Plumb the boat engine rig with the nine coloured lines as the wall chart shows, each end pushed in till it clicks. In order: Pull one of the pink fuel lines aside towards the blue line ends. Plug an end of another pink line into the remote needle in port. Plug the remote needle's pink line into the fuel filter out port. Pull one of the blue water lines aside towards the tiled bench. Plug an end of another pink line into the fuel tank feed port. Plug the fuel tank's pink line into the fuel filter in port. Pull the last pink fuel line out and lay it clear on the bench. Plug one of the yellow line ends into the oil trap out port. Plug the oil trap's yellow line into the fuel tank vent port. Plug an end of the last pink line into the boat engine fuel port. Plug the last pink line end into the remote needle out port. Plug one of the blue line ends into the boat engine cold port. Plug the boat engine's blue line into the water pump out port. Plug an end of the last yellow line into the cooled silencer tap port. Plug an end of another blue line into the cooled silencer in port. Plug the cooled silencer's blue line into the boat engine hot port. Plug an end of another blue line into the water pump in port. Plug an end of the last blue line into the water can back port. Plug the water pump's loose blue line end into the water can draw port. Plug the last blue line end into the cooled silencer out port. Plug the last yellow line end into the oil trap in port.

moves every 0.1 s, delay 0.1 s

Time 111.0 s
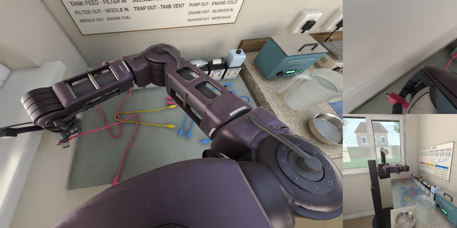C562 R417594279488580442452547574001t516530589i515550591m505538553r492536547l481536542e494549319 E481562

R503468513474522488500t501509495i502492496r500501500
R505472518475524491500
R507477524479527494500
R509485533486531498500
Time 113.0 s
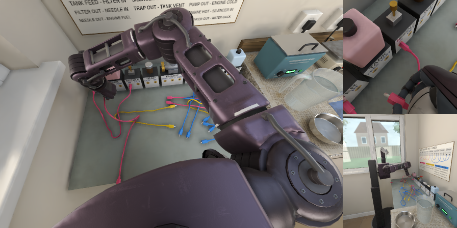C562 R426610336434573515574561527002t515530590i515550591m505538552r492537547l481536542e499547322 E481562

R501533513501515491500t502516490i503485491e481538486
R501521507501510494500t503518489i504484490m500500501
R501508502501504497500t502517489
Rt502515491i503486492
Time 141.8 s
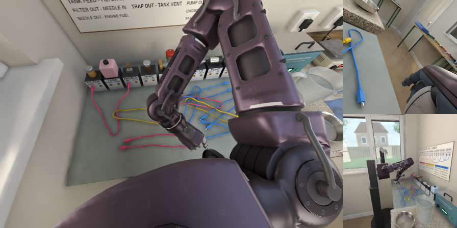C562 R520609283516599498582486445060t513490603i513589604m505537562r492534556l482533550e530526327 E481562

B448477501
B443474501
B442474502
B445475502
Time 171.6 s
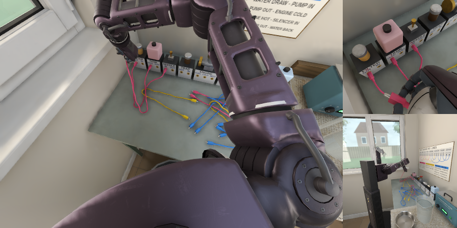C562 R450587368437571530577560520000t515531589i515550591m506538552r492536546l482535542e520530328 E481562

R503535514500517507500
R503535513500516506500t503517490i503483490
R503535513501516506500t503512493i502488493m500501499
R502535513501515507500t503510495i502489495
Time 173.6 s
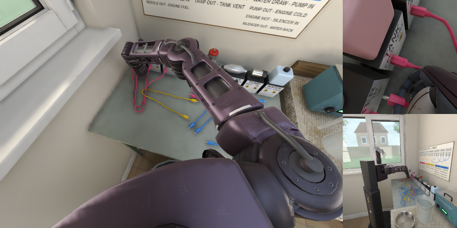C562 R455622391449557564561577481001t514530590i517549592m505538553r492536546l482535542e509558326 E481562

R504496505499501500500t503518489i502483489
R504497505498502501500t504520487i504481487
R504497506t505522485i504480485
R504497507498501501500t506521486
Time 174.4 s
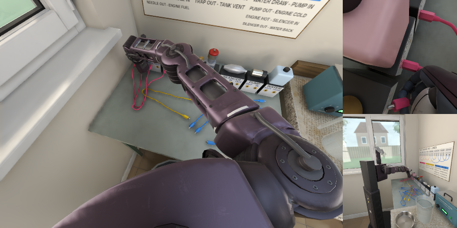C562 R456620395450559564560577476000t504532588i516546590m505538553r492536546l482535542e503560323 E481562

R504500503503502499500
Ri503485488
hold
Rt515521487i503483487
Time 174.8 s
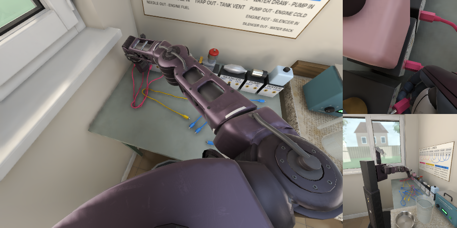C562 R456620396453558567560576477000t502532588i517544590m505538553r492536546l482535542e503560323 E481562

hold
Rt515520488i503484488
R501500498t515518491i503486491
R499499495500500500500t515515493i502488493
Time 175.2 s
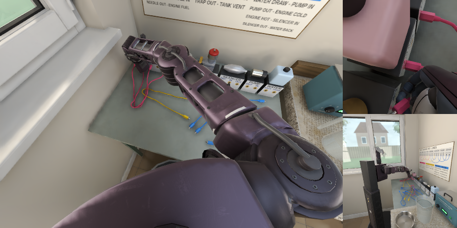C562 R456620396453558567560576476000t501533588i517543590m505538553r492536546l482535542e504560323 E481562

R497499492t515514494i502489494
R496498489t514512496i501492495
R495499488t513508497i501496497
R496499488t510509497
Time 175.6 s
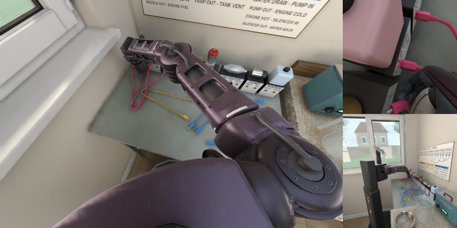C562 R455620392453558567560576476000t506529591i517545593m505538553r492536546l482535542e506558324 E481562

R497499492r500500501l500500501
Rt504509496i500493496m500499501
Rt503510496
Rl501499501
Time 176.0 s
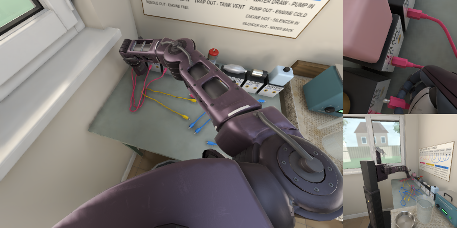C562 R454620390453558567560576476002t511528592i516548593m505538553r492536547l481535543e507557325 E481562

hold
Rt503509496m500500501r500499501
hold
R500499498
hold
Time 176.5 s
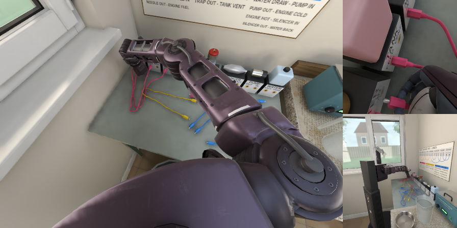C562 R454620390453558567560576476002t510528592i516548593m505537554r492535548l482534544e507557325 E481562

hold
hold
R495493483
R490487468e511478506
R488483459e510472505
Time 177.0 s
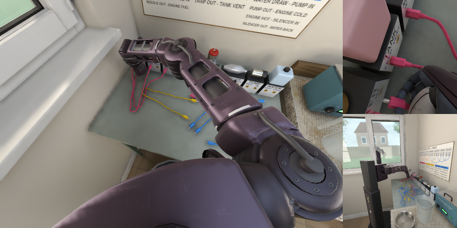C562 R454619388453558567560576476002t510528592i516548593m505537554r492535548l482534544e508556326 E481562

R488483458t503510495i501492496e505477503
R487484458t502511495i501491495m500500499r500501499
R488485461t502512495i501490495l500501499
R492490474t502512494i501489494
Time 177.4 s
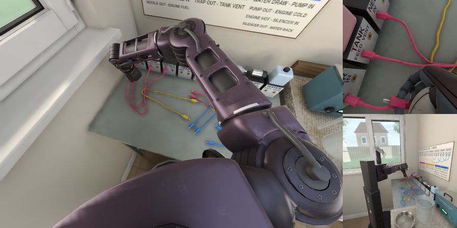C562 R449613372453557567560576477001t510529592i516548593m505537554r492535548l482534544e511546327 E481562

R496495489t503513494
Rt504512494m500501499r499500499
Rt505509496i501493496
Ri501494497
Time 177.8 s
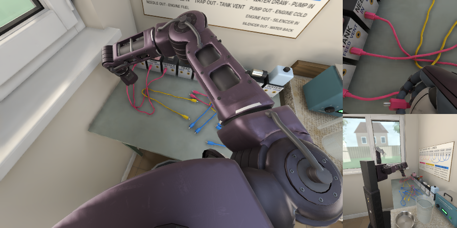C562 R447610366453558567560576476001t507529592i516547593m505538553r492536547l482535543e511544327 E481562

Rm500499501r500500501l500499501 B503497500
Ri500493497 B512490500
R501500500m500499502 B522483500
B525480500
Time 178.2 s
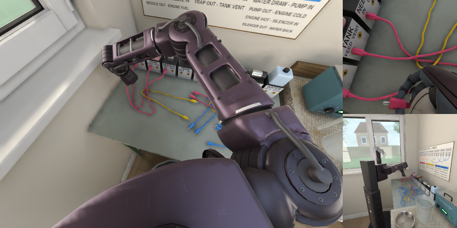C562 R447610367453557567560576477001t509529592i516548593m505537554r491536548l482534544e512544331 E481562

B519485500
hold
hold
hold
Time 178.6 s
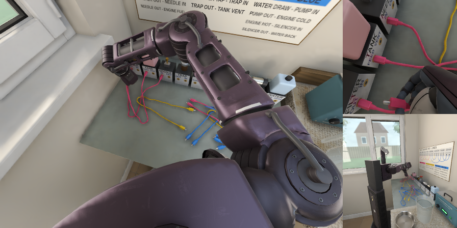C562 R447611365453558567560576476001t509529592i515548593m505537555r491536548l481534544e510543325 E481562

hold
hold
hold
hold
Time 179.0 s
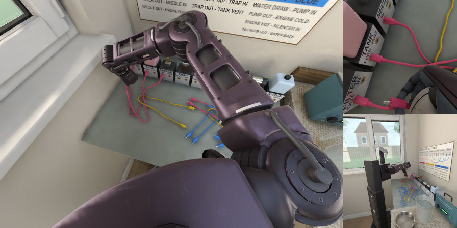C562 R447611366453558567560576476001t509529592i515548593m505537555r491536548l481534544e511544327 E481562

hold
R510499487
R520500476
R526499470
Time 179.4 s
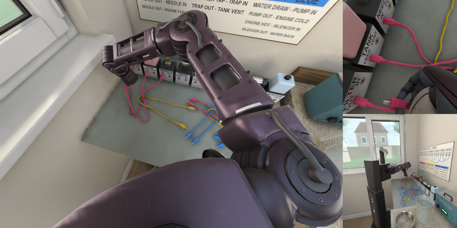C562 R448610365453558567560576476001t509529592i515548593m505537555r491536548l481534544e512543328 E481562

R526499469i502492495
R525499470t504510495i502491494m500501499
R524500471t504511495i502490494r500500499l500501499
R515500481t503512494m500501498
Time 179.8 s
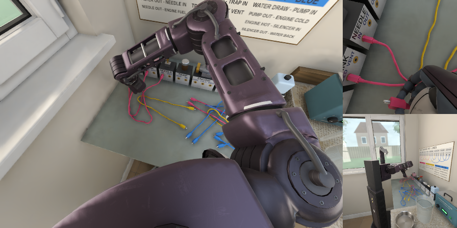C562 R460610352453557567560577477001t509529592i516547592m505538554r491536548l481534544e524539330 E481562

R506500491
R500500498t505509496i499494497
Rt505508497m500499501
Rr500500501l501499501
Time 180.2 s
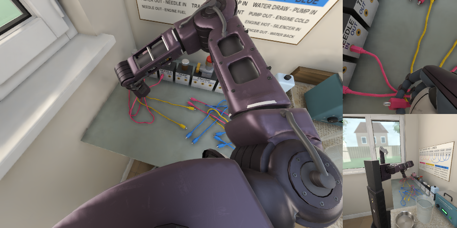C562 R463610348453557567560576476001t508529592i518547592m505538553r491536547l481535543e525538330 E481562

hold
hold
B504506500
B513517499
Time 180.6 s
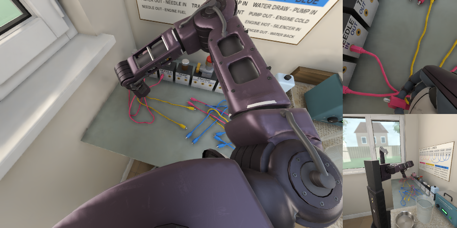C562 R463610348453558567560576476002t510528592i516548593m505537554r491536548l482534544e525538330 E481562

B523529499
B528536499
B528536499
B521528499
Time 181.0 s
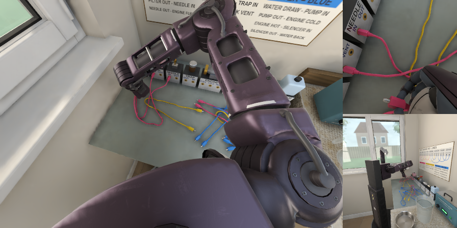C562 R462611348453558567560576476002t510528592i516548593m505537554r491536548l482534544e522538331 E481562

B511514499
hold
hold
hold
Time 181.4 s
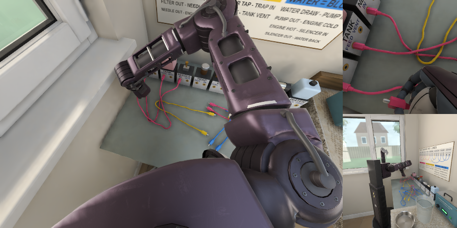C562 R463610348453558567560576476002t510528592i516548593m505537554r491536548l482534544e526538330 E481562

hold
hold
hold
hold
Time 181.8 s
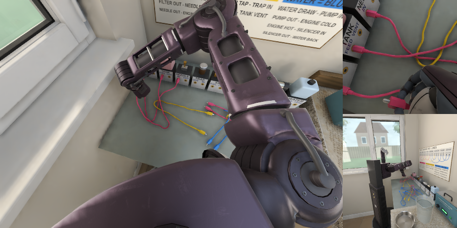C562 R463611348453558567560576476002t510528592i516548593m505537554r491536548l482534544e525538330 E481562

R507503515495500506500
R514508531490500511500
R517514537490500512500i501492496m500500501
R514518530493500511500t503510495i501491496
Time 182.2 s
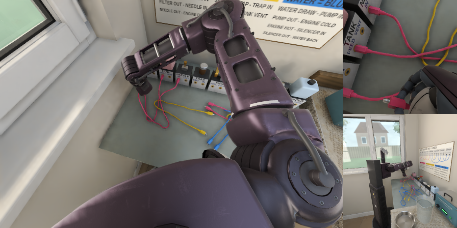C562 R466613356448559562553579469002t510528592i516548593m505537554r491536548l482534544e535542331 E481562

R510519522495500509500t503511494i502490495m500500499r500500499
R508518518496500507500t503509496i501493497
R505512511498499505500m500501500
Rm500500501r500500501
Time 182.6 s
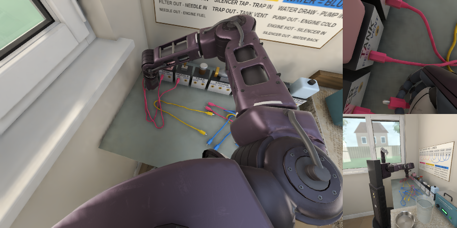C562 R470620365441557558544582463001t509529592i516548593m505537553r491536548l482534544e541549331 E481562

R500500500500500500500
hold
hold
hold
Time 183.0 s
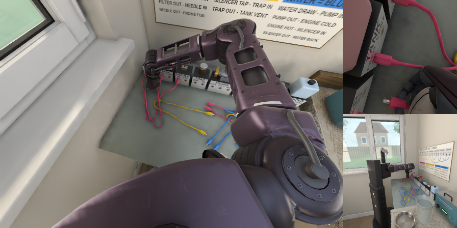C562 R470621366441556557543583463001t510529592i515548593m505537554r492536549l482534544e541549331 E481562

R502500505500501500500
R503501512500502500500
R504502514
R503501512t505509496
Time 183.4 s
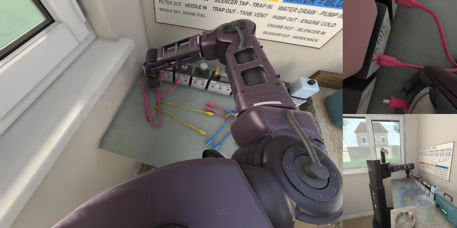C562 R471621369441557558542582463001t510529592i515548593m505537554r492536549l482534544e541550331 E481562

R502500506
R501499502501500500500t505510496
Rt505511495i502491496r500500499
Rt504512494i502491495m500500499l500501499
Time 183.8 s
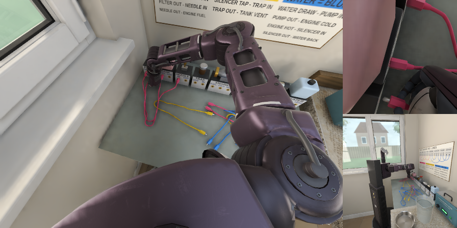C562 R472622372442556559542583463002t511528592i515548593m505537554r492536549l482534544e541550331 E481562

Rt504513494i502490494
R500499500502498499500t504514493i502488493m500501499
R500499501507496498500r500501499
R500499501508495497500
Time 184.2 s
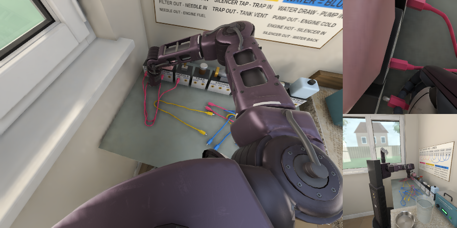C562 R472621372441556559543583465002t512529592i515548593m505538553r492536548l482535543e541550331 E481562

R500500502
R502499503
R503498504
R504497504499500501500
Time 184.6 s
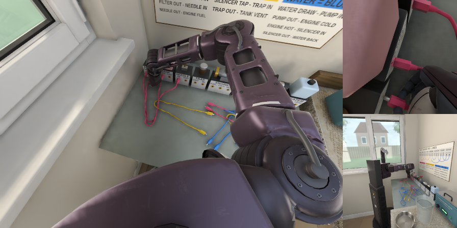C562 R472621373441554560546584471002t512529592i515548593m505538553r492537547l482535543e541549332 E481562

R503498503
R502499502500499500500
R502499502
hold
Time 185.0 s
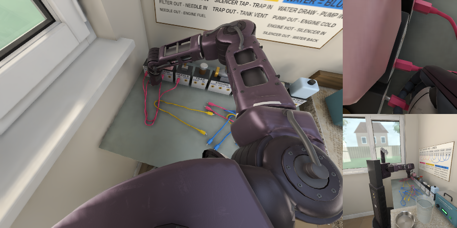C562 R473621373441554560545584470002t512529592i515548593m505538553r492537547l482535543e542549332 E481562

hold
R503499504499500500500
R504499506
R505499507498501501500
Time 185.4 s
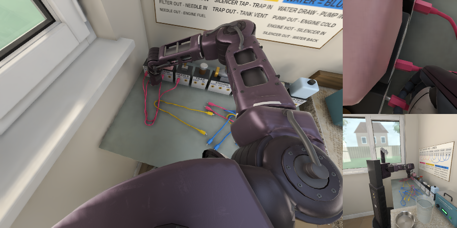C562 R473621373441554560545584469002t512529592i515548593m505538553r492537547l482535543e542549332 E481562

R505499509498501501500
R506499512
R507499515
hold
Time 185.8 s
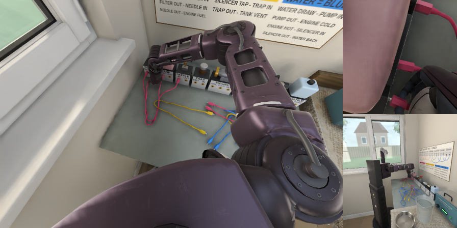C562 R473620376442555560544583466001t511530591i515550593m505538553r492537547l482535543e542550333 E481562

hold
R507502509
hold
hold
R503501504501499500500t504510495i503487493r500499500e500495500
